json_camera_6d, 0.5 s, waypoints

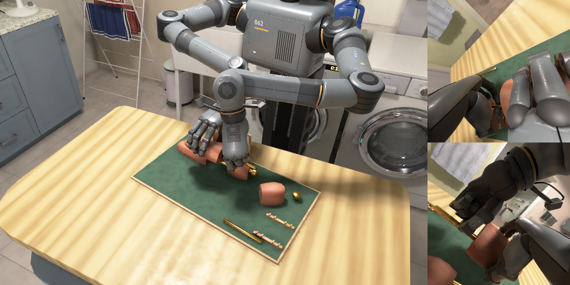R -13 16 936, -27 91 31, -57 11 -82, 76, tips 17 2 124, 28 95 125, 6 95 125, -17 91 121. L 69 50 904, 29 49 83, 6 -87 49, 0, tips 16 -36 107, 25 -54 109, 6 -45 64, -14 -42 56. Camera 698, 0 -79 -62
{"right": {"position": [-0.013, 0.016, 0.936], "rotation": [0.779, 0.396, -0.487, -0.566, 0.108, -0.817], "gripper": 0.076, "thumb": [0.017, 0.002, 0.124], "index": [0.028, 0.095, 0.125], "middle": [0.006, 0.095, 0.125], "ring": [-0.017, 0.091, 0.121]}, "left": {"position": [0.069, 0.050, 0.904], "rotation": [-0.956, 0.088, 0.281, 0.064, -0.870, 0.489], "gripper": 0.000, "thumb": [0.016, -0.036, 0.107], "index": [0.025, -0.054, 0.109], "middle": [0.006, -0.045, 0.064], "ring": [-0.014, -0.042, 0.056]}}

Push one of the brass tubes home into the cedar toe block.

{"right": {"position": [-0.007, 0.018, 0.932], "rotation": [0.778, 0.397, -0.487, -0.567, 0.108, -0.817], "gripper": 0.060, "thumb": [0.020, 0.047, 0.116], "index": [0.026, 0.070, 0.125], "middle": [0.006, 0.081, 0.124], "ring": [-0.017, 0.084, 0.121]}, "left": {"position": [0.063, 0.048, 0.907], "rotation": [-0.957, 0.093, 0.275, 0.056, -0.870, 0.490], "gripper": 0.000, "thumb": [0.022, -0.057, 0.096], "index": [0.023, -0.032, 0.091], "middle": [0.006, -0.045, 0.063], "ring": [-0.013, -0.042, 0.057]}}
